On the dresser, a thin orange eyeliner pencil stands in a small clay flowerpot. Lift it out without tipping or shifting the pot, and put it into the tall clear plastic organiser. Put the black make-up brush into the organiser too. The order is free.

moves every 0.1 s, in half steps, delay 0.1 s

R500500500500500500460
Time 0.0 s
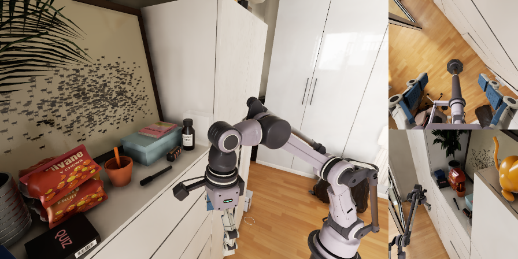C523 R513594324500600500478499597106

R493494505500502506460
R484484515500504513460
R471474528499506520460
R460466537499508528467
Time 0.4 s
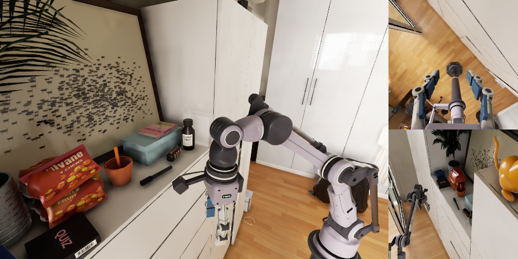C523 R511592326493600500480498598059

R455460540501510533500
R452458541500510534500
R452458541500510534500
R452458543501510535500
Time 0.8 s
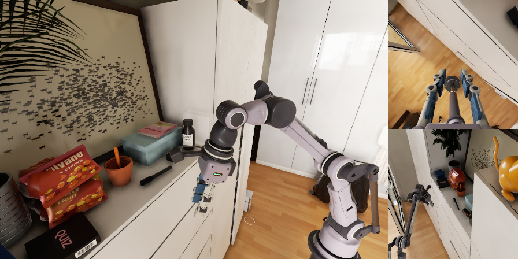C523 R501583335470595501488495599035

R451458542500510537500
R451458542498510536500
R451458542500510534500
R451458542501512535500
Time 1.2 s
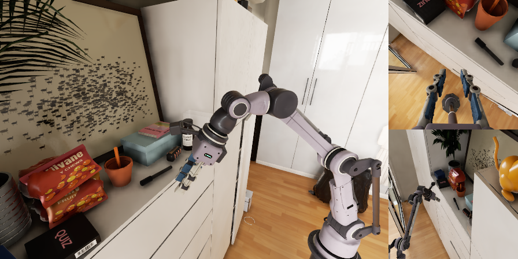C523 R492575342449586504495493600035

R449460541501510535500
R446462541500510534500
R445462542498510536500
R444464541498510536500
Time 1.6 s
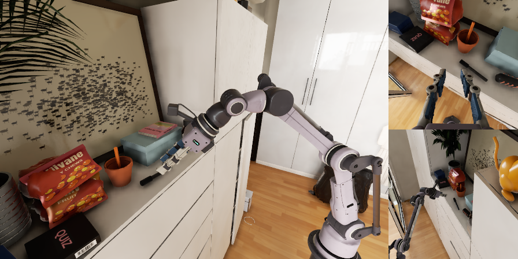C523 R479565353428568509506494600035

R441468541500510534500
R436474540501510535500
R432484536500508534500
R430494529498506530500
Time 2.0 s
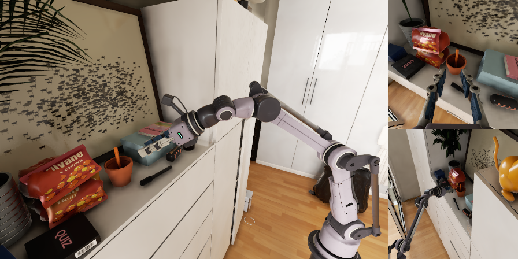C523 R465558362413547514515497599035

R438504523499506523500
R454508516500504516500
R472508508501502508500
hold
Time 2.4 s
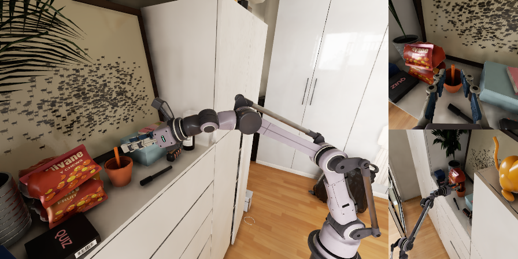C523 R454559366408535517518500598035

hold
R497500500
R485506503
R471514506
